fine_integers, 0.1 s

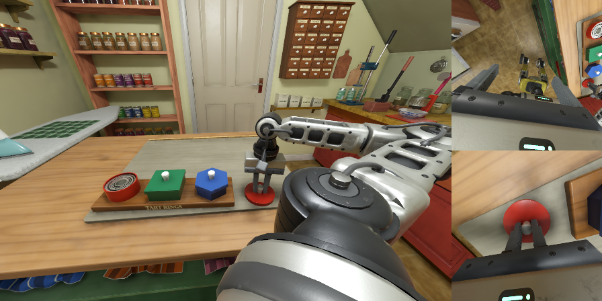R 176 -446 40, -2 4 -100, 90 43 0, 20. L 366 170 456, 0 0 -100, 0 -100 0, 110. Base. Head -59 30. Camera 86 -78 386, 44 -75 -49, -86 -51 0
17630,-44591,3972,-16622,-26215,-418,2016,36625,16988,45584,31401,25,33,11000,0,0,0,-10340,5170

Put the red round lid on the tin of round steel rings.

17629,-44591,6273,-16621,-26220,-417,1525,36625,16988,45583,31401,24,32,11000,-1,2,-1,-10326,5166
